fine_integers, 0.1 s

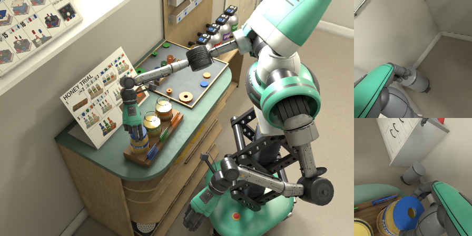R 578 57 949, 1 0 -100, -14 99 0, 65, tips 16 8 125, 24 88 125, 6 88 125, -9 41 63, -21 39 57. L 350 455 970, -1 1 -100, -82 -57 0, 96, tips 15 12 123, 21 -106 124, 4 -106 125, -12 -107 122, -28 -104 102. Base. Camera 448 1001 2083, -3 -67 -74, -100 5 -1
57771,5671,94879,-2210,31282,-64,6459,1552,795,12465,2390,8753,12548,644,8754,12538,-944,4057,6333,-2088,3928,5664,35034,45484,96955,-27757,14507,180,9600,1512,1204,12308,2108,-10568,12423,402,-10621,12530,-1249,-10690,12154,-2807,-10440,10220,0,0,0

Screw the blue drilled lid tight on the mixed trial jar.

57940,5556,94943,114,31300,18,4959,1647,3674,12068,2291,7103,12440,641,7198,12240,-1044,4057,6033,-2088,3928,5464,35034,45441,96974,-27754,14505,182,9600,1512,1204,12308,2108,-10568,12423,402,-10621,12530,-1249,-10690,12154,-2807,-10440,10220,13,-5,-4
